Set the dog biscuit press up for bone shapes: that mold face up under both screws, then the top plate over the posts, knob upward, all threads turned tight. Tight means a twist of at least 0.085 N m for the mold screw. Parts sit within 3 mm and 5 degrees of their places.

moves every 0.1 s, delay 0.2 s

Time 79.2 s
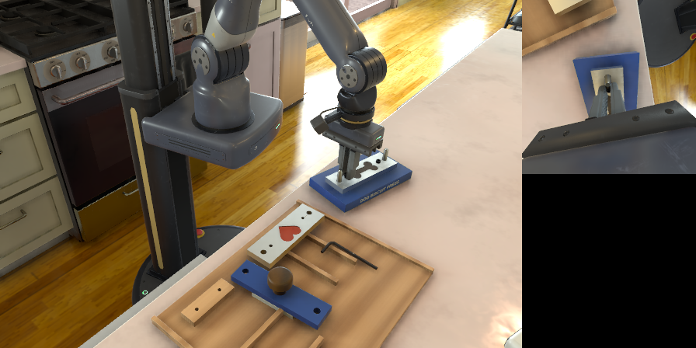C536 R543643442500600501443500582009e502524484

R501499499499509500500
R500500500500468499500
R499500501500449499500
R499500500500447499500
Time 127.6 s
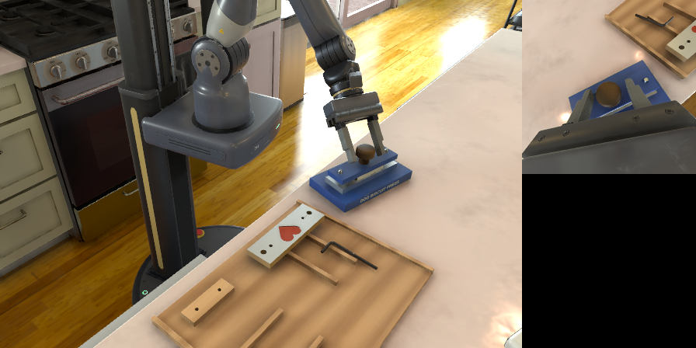C536 R554635446527571436408500460060e500519502

R499498501
R498494502
R497487505
R495478509
R494468513
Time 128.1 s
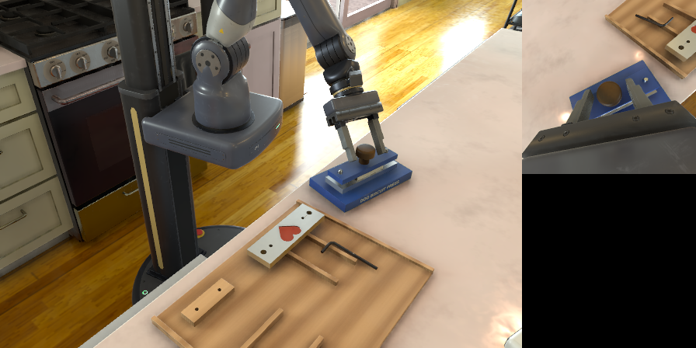C536 R554633447527571436408500460060e497518503

R493461516
R493460516
R493464514
R495473510
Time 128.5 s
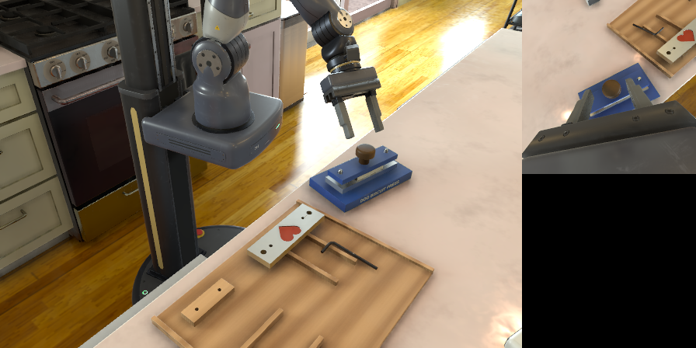C536 R551618453528571435408500460060e478515512

R497482507
R498491503
R499496501
hold
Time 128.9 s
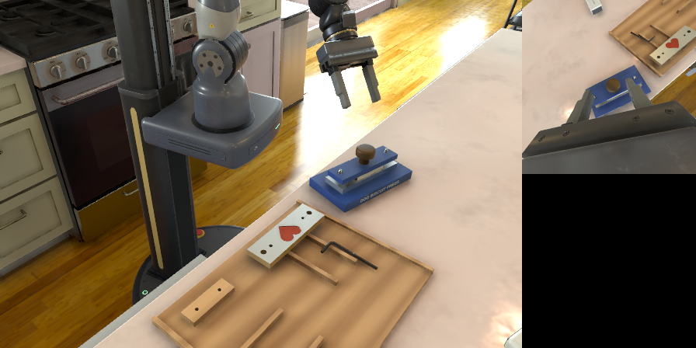C536 R549608457528571436408500460060e469515516

R500500499
hold
hold
hold
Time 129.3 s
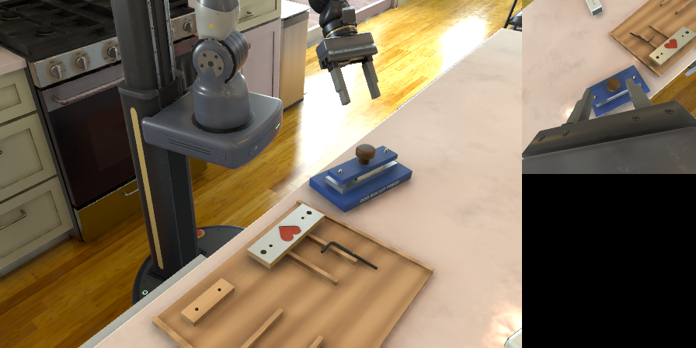C536 R549607457527571436408500460060e469515516

hold
hold
hold
hold
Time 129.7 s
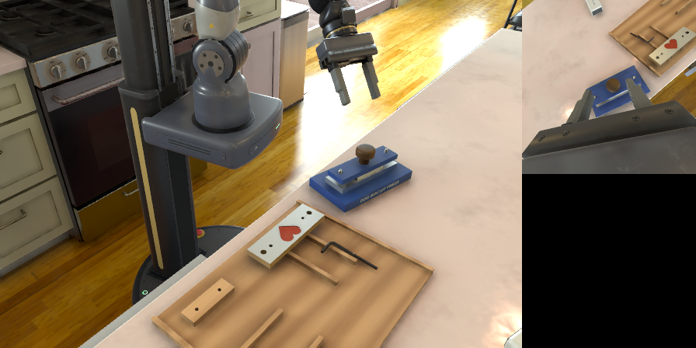C536 R549607457527571436408500460060e469515516

hold
hold
hold
hold
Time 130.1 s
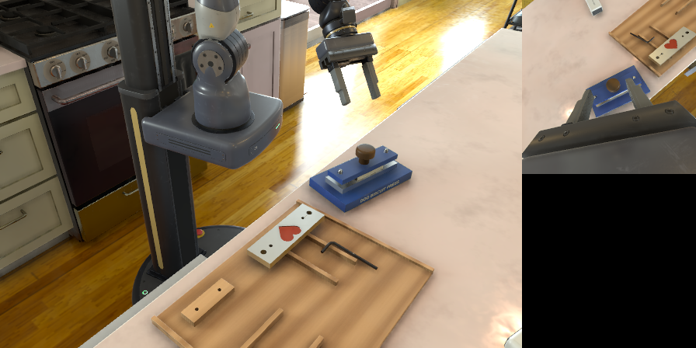C536 R549607457527571436408500460060e469515516

done
